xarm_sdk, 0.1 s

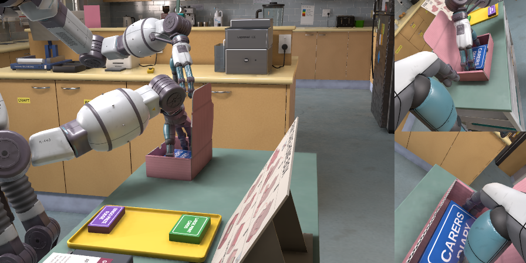R 576 38 819, 5 1 -100, 18 98 2, 119, tips 21 -20 148, 30 136 150, 6 135 153. L 537 318 977, 0 0 -100, -41 91 0, 119, tips 21 13 152, 30 -130 153, 5 -130 155. Base. Camera 820 -1329 1269, -13 96 -26, 99 13 -2
right.set_servo_cartesian([575.6, 37.8, 818.9, 178.9, 2.8, 169.6])
right.set_gripper_position(850)
right.move_thumb(21.0, -20.0, 148.1)
right.move_index(30.0, 135.6, 150.1)
right.move_middle(6.3, 135.2, 153.0)
left.set_servo_cartesian([537.2, 317.6, 977.4, -179.8, -0.2, -155.9])
left.set_gripper_position(850)
left.move_thumb(21.2, 13.4, 151.9)
left.move_index(29.9, -129.8, 153.5)
left.move_middle(5.4, -129.8, 154.5)
base.move(0.0, 0.0, 0.0)

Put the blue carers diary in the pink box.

right.set_servo_cartesian([575.4, 36.8, 806.9, 178.8, 2.9, 169.6])
right.move_thumb(19.1, -13.4, 148.8)
right.move_index(30.0, 128.7, 152.7)
right.move_middle(6.9, 126.6, 154.3)
left.set_servo_cartesian([537.2, 318.0, 976.4, -179.8, -0.3, -155.9])
left.move_thumb(21.3, 12.8, 152.5)
left.move_index(30.1, -130.1, 153.5)
left.move_middle(5.4, -130.1, 154.5)
base.move(0.2, -0.1, 0.0)
